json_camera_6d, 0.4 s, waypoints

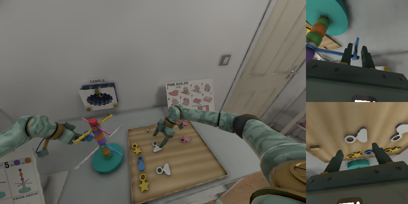R 30 227 643, -46 83 32, 41 52 -75, 77. L -370 185 557, 24 47 85, -87 -28 40, 24. Base. Head -27 34. Camera 616, 0 -82 -57
{"right": {"position": [0.030, 0.227, 0.643], "rotation": [0.790, 0.215, 0.574, 0.407, 0.517, -0.753], "gripper": 0.077}, "left": {"position": [-0.370, 0.185, 0.557], "rotation": [-0.424, 0.838, -0.343, -0.872, -0.277, 0.403], "gripper": 0.024}, "base": [0.000, 0.000, 0.000], "head": [-0.478, 0.600]}

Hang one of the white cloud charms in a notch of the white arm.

{"right": {"position": [0.020, 0.267, 0.665], "rotation": [0.790, 0.214, 0.575, 0.406, 0.519, -0.752], "gripper": 0.077}, "left": {"position": [-0.371, 0.185, 0.557], "rotation": [-0.425, 0.838, -0.343, -0.872, -0.276, 0.404], "gripper": 0.024}, "base": [0.000, 0.000, 0.000], "head": [-0.478, 0.601]}
